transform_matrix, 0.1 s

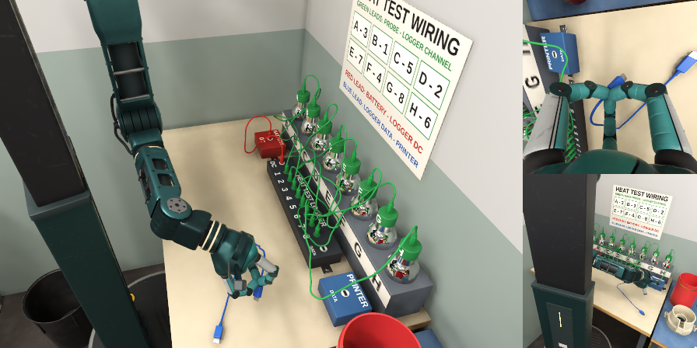R 181 -350 92, 37 -27 -89, -61 65 -45, 1, tips 0 -10 137, 5 3 134, -9 5 137. Base. Camera -55 -745 797, 39 65 -65, 86 -51 1
matrix: -0.697 -0.612 0.373 0.181 -0.712 0.650 -0.265 -0.350 -0.081 -0.451 -0.889 0.092; gripper: 0.001; thumb: 0.000 -0.010 0.137; index: 0.005 0.003 0.134; middle: -0.009 0.005 0.137
base: 0.000 0.000 0.000

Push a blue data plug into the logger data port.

matrix: -0.772 -0.361 0.523 0.196 -0.548 0.794 -0.261 -0.343 -0.321 -0.489 -0.811 0.099; gripper: 0.003; thumb: 0.000 0.006 0.124; index: -0.010 -0.006 0.119; middle: 0.011 -0.007 0.118
